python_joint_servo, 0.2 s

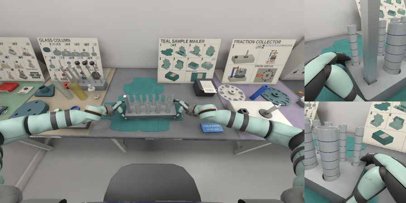R joints 42 62 -62 112 38 -29 96, 468 -125 869, 0 65 -76, 100 7 6, 81, tips 11 -10 102, 17 99 97, 3 97 102. L joints 47 67 -71 113 26 -23 109, 467 145 868, 1 -64 -77, -100 6 -7, 81, tips 11 17 100, 18 -94 100, 3 -91 105. Torso joints 268. Base. Head 0 46. Camera 122 0 1389, 62 0 -78, 0 -100 0
right.servo_j([0.725, 1.087, -1.079, 1.958, 0.661, -0.497, 1.673])
right.gripper.move(0.081)
right.move_thumb(0.011, -0.010, 0.102)
right.move_index(0.017, 0.099, 0.097)
right.move_middle(0.003, 0.097, 0.102)
left.servo_j([0.828, 1.177, -1.242, 1.965, 0.449, -0.396, 1.902])
left.gripper.move(0.081)
left.move_thumb(0.011, 0.017, 0.100)
left.move_index(0.018, -0.094, 0.100)
left.move_middle(0.003, -0.091, 0.105)
torso.move(0.268)
base.move(0.000, 0.000, 0.000)
head.move(0.001, 0.802)

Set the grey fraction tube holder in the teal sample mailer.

right.servo_j([0.730, 1.082, -1.081, 1.956, 0.671, -0.513, 1.682])
right.move_thumb(0.012, -0.011, 0.101)
right.move_index(0.017, 0.100, 0.096)
right.move_middle(0.003, 0.098, 0.101)
left.servo_j([0.842, 1.174, -1.254, 1.962, 0.466, -0.403, 1.902])
left.move_thumb(0.012, 0.018, 0.099)
left.move_index(0.018, -0.095, 0.099)
left.move_middle(0.003, -0.092, 0.104)
